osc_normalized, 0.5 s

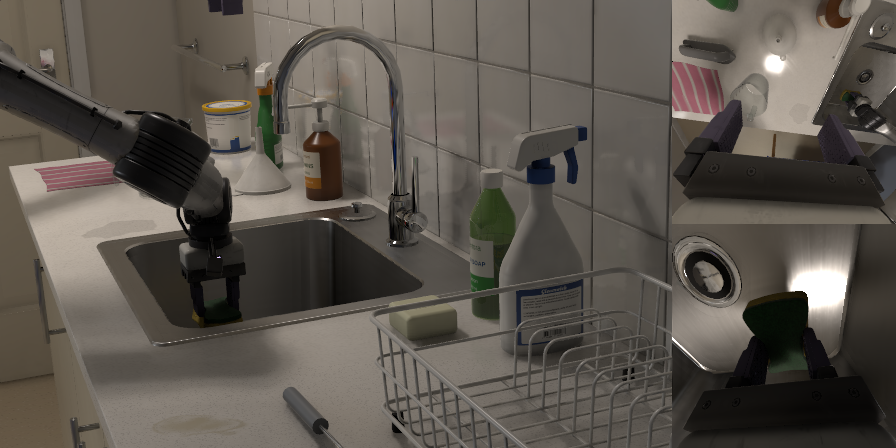R 428 -154 835, -1 0 -100, -100 0 1, 45. L 584 251 1277, 0 0 -100, 0 -100 0, 94. Base. Camera 62 -1848 1432, 31 91 -27, 94 -34 -6

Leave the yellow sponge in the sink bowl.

[-0.001, -0.001, -0.369, 0.000, 0.000, 0.000, 0.07, 0.000, 0.000, 0.000, 0.000, 0.000, 0.000, -1.00, 0.000, 0.000, 0.000]
